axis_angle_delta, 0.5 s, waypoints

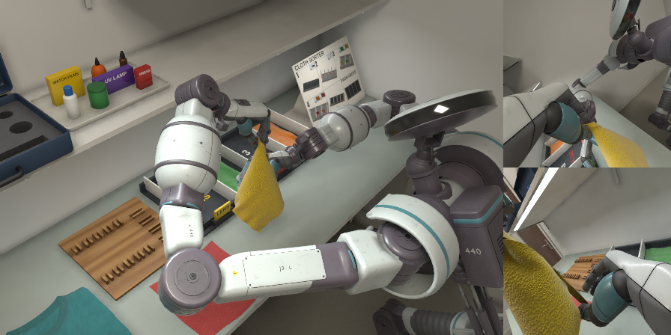R 582 175 163, -28 82 -50, 95 33 0, 28, tips 22 34 153, 30 82 154, 6 82 154. L 553 186 376, -6 -24 -97, 22 94 -24, 0, tips 18 -53 153, 32 -63 154, 5 -65 156. Base. Camera -143 965 1131, 53 -57 -63, -72 -69 2

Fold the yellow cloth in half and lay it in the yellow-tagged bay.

right position: -0.7 2.1 0.0; rotation: 0.77 0.05 -0.64 0.1; gripper: 2.8; thumb: 0.0 0.0 0.0; index: 0.0 0.1 0.0; middle: 0.0 0.0 0.0
left position: 0.0 0.0 0.0; rotation: -0.32 0.01 -0.95 0.7; thumb: 0.6 -2.8 -1.2; index: -0.3 1.5 -0.7; middle: 0.2 1.3 -0.7
base: 0.0 0.0 0.0
